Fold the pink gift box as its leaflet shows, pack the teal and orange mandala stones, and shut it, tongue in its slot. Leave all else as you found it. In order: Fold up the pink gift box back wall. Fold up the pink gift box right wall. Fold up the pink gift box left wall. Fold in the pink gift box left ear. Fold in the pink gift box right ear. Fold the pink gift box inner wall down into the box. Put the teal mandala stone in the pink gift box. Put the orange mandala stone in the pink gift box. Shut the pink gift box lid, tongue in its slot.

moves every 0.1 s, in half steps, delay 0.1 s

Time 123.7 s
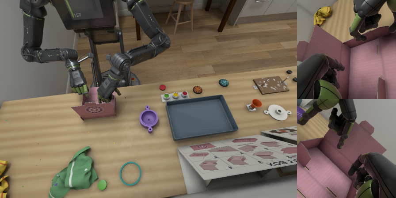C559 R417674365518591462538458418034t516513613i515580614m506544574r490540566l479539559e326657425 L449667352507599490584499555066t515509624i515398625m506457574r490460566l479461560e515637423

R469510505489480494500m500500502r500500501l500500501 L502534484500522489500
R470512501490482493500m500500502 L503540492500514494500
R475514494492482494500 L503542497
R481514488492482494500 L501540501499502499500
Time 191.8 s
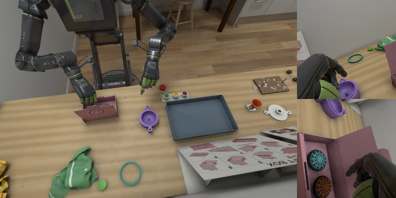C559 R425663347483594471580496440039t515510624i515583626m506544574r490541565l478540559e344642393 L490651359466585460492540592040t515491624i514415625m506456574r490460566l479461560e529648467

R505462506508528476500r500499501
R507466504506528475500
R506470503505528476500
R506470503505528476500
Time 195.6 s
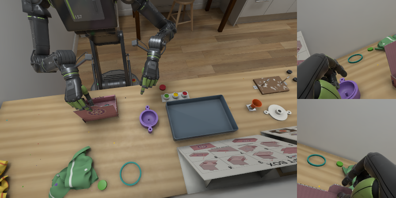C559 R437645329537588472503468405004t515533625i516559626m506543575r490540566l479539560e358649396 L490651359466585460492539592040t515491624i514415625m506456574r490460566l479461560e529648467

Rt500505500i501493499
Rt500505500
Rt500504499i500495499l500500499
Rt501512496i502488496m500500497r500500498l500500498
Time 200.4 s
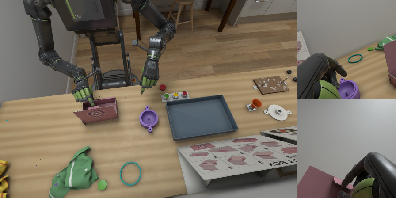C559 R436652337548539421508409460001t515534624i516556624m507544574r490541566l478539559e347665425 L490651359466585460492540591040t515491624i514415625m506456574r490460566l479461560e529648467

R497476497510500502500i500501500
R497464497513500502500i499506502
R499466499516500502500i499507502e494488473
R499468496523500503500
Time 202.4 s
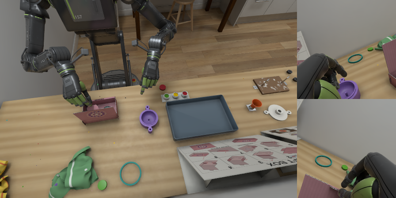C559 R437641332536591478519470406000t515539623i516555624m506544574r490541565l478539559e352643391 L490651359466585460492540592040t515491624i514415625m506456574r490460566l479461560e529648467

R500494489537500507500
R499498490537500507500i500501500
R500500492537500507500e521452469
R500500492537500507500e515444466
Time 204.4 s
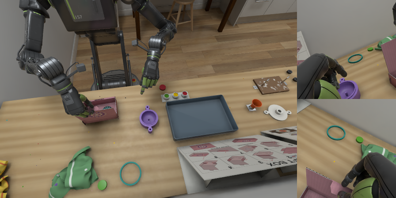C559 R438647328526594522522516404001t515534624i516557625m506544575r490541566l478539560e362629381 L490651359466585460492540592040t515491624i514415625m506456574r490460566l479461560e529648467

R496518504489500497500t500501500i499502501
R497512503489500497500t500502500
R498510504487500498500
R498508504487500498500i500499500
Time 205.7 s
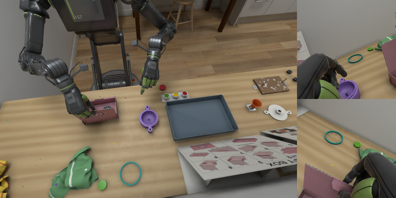C559 R438651328529595510522504402001t515535624i516558625m506544575r490541566l478539560e358635384 L490651359466585460492539592040t515491624i514415625m506456574r490460566l479461560e529648467

hold
hold
Ri500499499
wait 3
Rt500502499i500498499m500500499
Rt500507498i501493498m500500497r500500498l501500498
Rt501511497i502489497r500500497
Rt501514495i502487495m500500497l501500497
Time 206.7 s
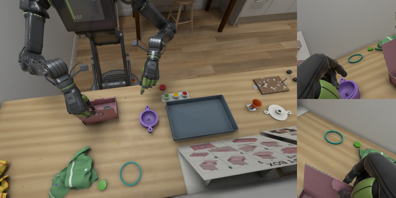C559 R438651328529595510522504402000t515537623i516556624m506544573r490541565l479539559e358635384 L490651359466585460492539592040t515491624i514415625m506456574r490460566l479461560e529648467

Rt501511496m500500497r500500497
Rt501508498i501493498m500500497r500500497l501500497
Rt501505499i501495499m500500497r500500497
Ri501496499m500500497r500500497l500500498
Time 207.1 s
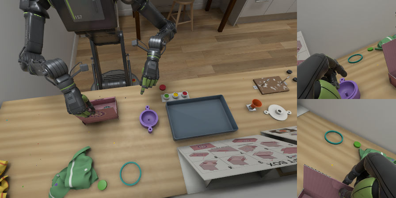C559 R438651328529595510522504402000t515539623i516554624m506544569r490540561l479539556e358635384 L490651359466585460492539592040t515491624i514415625m506456574r490460566l479461560e529648467

Rt500503499i500498499m500500497r500500497l500500498
Rt500501499i500499499r500500498
R496494507506500500500t500501500i500499500m500500501r500500501l501500500
R495490513513500502500t500499500i500501500m500500502l500500501
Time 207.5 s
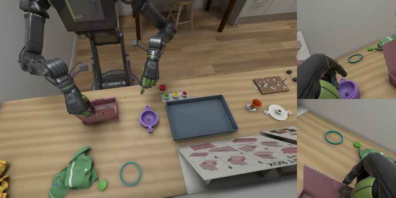C559 R438651328529595511522504403000t515539623i516555624m507544566r490540559l479539553e358635384 L490651359466585460492539592040t515491624i514415625m506456574r490460566l479461560e529648467

R495490518513500502500t500497500i500503500
R494492522510498502500t500496500i500503500l500500501
R492498529504498502500
R489502535497500500500
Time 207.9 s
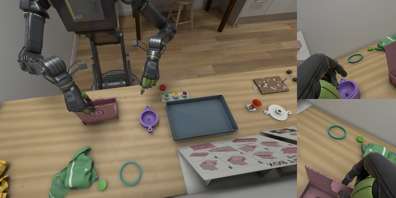C559 R437650332527594519522513403002t515535624i516559625m507544568r490540560l479539555e358634384 L490651359466585460492539592040t515491624i514415625m506456574r490460566l479461560e529648467

R489506538493500498500
R490508539493500498500
R490510539493500498500e473518518
R490514539490500498500i499499499
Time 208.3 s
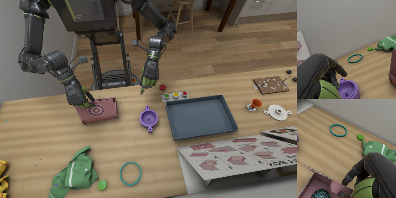C559 R435651340528595514522508403004t515533624i516560625m507544568r490540560l479539555e354638387 L490651359466585460492539592040t515491624i514415625m506456574r490460566l479461560e529648467

R488522539484500498500
R489528541480500497500t501501499i500499499
R488532536478500494500
R491536534475498494500t500502499
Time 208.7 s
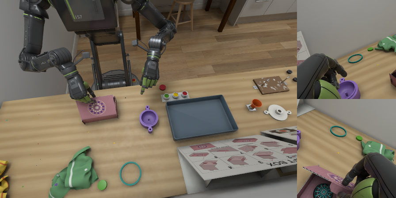C559 R433656348531595502522495403004t516533624i516560624m507544568r490540560l479539555e348644393 L490651359466585460492539592040t515491624i514415625m506456574r490460566l479461560e529648467

R491534528475500494500i500499500
R492534524472500494500i499501500m500499506r500500505l500500505
R494532520470500495500t500505499i500497499m500499504r500500504l500500503
R494530517472500494500m500500501r500501501l500500501
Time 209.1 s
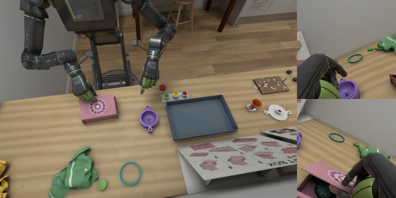C559 R432663352535593486522477405004t516533623i516559624m507544570r490540562l479539556e340651403 L490651359466585460492539592040t515491624i514415625m506456574r490460566l479461560e529648467

R495518510482500495500m500500497r500501498l500500498
R496508504r500500497l500500498
Rm500500497r499500498l500501498
hold
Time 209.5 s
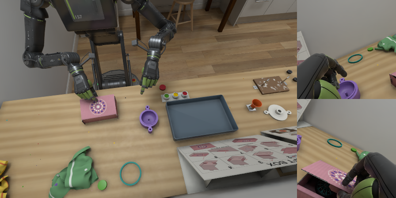C559 R432666354538589473521464409003t516534623i516560624m507544570r491541562l478539556e337655410 L490651359466585460492540592040t515491624i514415625m506456574r490460566l479461560e529648467

Rr500501499
Rm500500499r500501499l501500499
hold
R497502503497502500500t500502500i500499500m500500501r500500501l501500500
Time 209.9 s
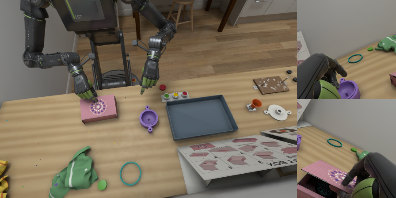C559 R432667354538589473521464409003t516534623i516560624m507544568r490542560l479540555e337655410 L490651359466585460492540591040t515491624i514415625m506456574r490460566l479461560e529648467

R498506507t500497501i500503501m500500502r500499503l500500502
R500506508497502500500t499494501i499506501m499501504r500498504l500500503
R498506507496504498500i499506501l500500503
R498506504496504498500t500496500m500500502r500500502
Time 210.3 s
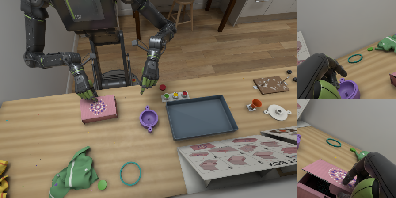C559 R432668355537588471519462410009t515530624i515564625m506544571r490540564l479540557e337656412 L490651359466585460492540592040t515491624i514415625m506456574r490460566l479461560e529648467

R498504504496502498500i499503500m500500502r500500502
Rl500499501
R499500501r500500501
Rm500499501
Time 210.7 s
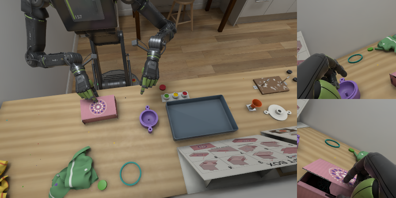C559 R432669356538587468518460410013t515528624i515567625m506544573r490540566l479540558e337657414 L490651359466585460492540592040t515491624i514415625m506456574r490460566l479461560e529648467

Rl500500501 L499498501
Ri500500501m500499501
Ri500499500
Ri500499500
R499500499
Ri500499500
Ri500499500
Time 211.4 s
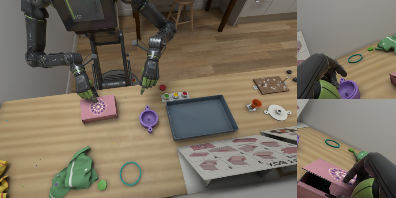C559 R432669355538587468518460410013t515528624i515567625m506543574r490540566l478539560e337657414 L490651359466585460492540592040t515491624i514415625m506456574r490460566l479461560e529648467

Ri500499500
hold
R500500500t500503499i500496499
R499502499497500500500t500507498i501492498m500500498r500501498l501500498
R499504499496500498500m500500497r500500497
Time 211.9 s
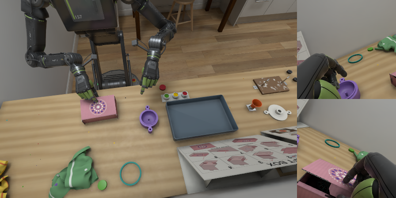C559 R432669355538587468518459410011t515528624i515565625m506543574r490540566l478539560e337657414 L490651359466585460492540592040t515491624i514415625m506456574r490460566l479461560e529648467

R499508501496500498500m500500497r500500497l501500497
R499508501m500500497r500500497
R497506503497498500500m500500497r500500497l500500498
R497506503m500500497l500500498e493498501
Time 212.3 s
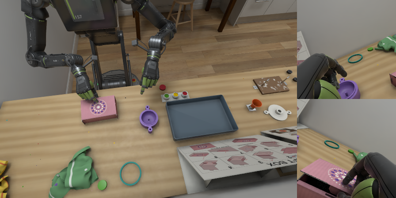C559 R432670355538586465518457412006t515531623i516562624m506543570r490540562l479540557e337658415 L490651359466585460492540592040t515491624i514415625m506456574r490460566l479461560e529648467

R499506501497500500500m500500497r500501498e496498501
R499504501l500501498
R499502501499500499500
hold
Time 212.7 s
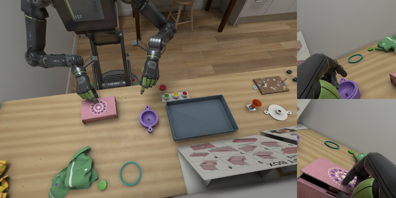C559 R432671355538585464518455413006t515532623i516562624m507544567r490541560l479540554e336658416 L490651359466585460492540591040t515491624i514415625m506456574r490460566l479461560e529648467

hold
R499496499506500500500m500500501l500500501
R500492497510500502500
R502488496513500502500r500500501
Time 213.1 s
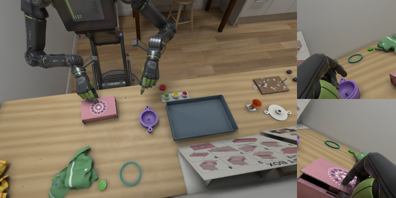C559 R432671355539586466518457412006t515532623i516561624m507543567r490541560l478541554e336658416 L490651359466585460492540592040t515491624i514415625m506456574r490460566l479461560e529648467

R500488497511500503500
R499492499507500502500
hold
hold
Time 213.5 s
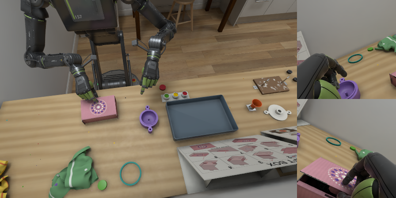C559 R432669355537588471519463409006t515532623i516561624m507543568r490541561l478541555e337656412 L490651359466585460492540592040t515491624i514415625m506456574r490460566l479461560e529648467

R499498501t501503500
R497498503503500500500t500501500i500499500m500500502r500500501l501499501
R498500504t500498501i499502501m500499503r500499503l500500502
R498500504t500496501i499504501m500499504r500499505l500500502
Rt500496501i499504501m500499503l500500502
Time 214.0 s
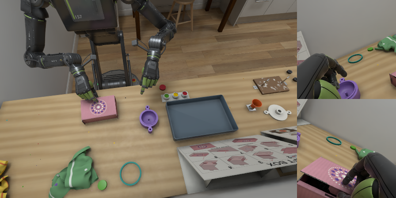C559 R432669355537589472519464409006t515531623i516562625m507543569r490541562l479540556e337656412 L490651359466585460492540592040t515491624i514415625m506456574r490460566l479461560e529648467

Ri500504500l500500502
Rm499501502
Rl500500501
Rl501499501
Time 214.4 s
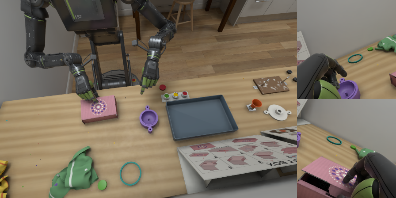C559 R432669355537589473519464409012t515528624i515567625m507542573r490540566l478540558e337656412 L490651359466585460492540592040t515491624i514415625m506456574r490460566l479461560e529648467

R499500501501500501500m500501501
R499502501503500500500
R497504503503500500500i499499500
R497506503504500502500
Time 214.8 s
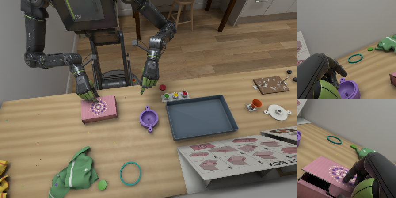C559 R432670355537589473519465408013t515527624i515568625m506544574r490540566l479539559e338656412 L490651359466585460492540592040t515491624i514415625m506456574r490460566l479461560e529648467

hold
R499504501503500500500i500498500
Ri500498500
Ri500497500
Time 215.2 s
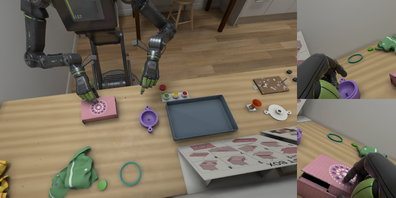C559 R431671356536590475519467408013t515527624i515568625m506544574r490540566l479539559e338656412 L490651359466585460492540592040t515491624i514415625m506456574r490460566l479461560e529648467

hold
hold
hold
R499502501t500493500i500505500
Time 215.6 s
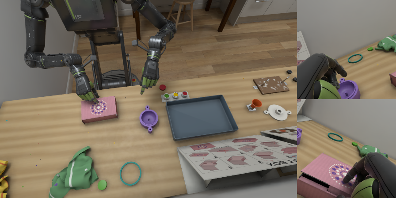C559 R431671356536590476519467407013t515527624i515567626m506544574r490540566l479539559e338656412 L490651359466585460492540592040t515491624i514415625m506456574r490460566l479461560e529648467

R497506500497500500500i500507500
R497510503i500508500
R497510506i500506499
R497510506
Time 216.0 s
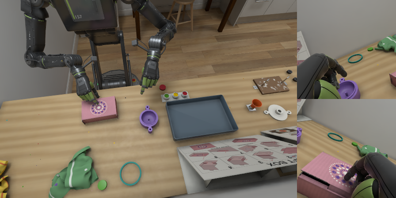C559 R431673356536590475519466408023t515521624i515574626m506544574r490540566l479539559e337657413 L490651359466585460492540592040t515491624i514415625m506456574r490460566l479461560e529648467

R498510504
R497510503
R499512501i500498500
R499514501
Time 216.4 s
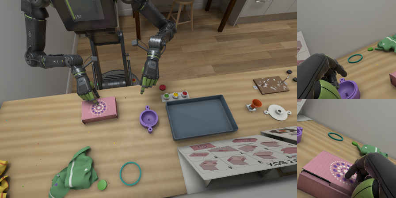C559 R431674357537589474519465408025t515521624i515577625m506544574r490540566l479539559e337657414 L490651359466585460492540591040t515491624i514415625m506456574r490460566l479461560e529648467

R499512501i500496501
R499512501i500495501
hold
Ri500494500
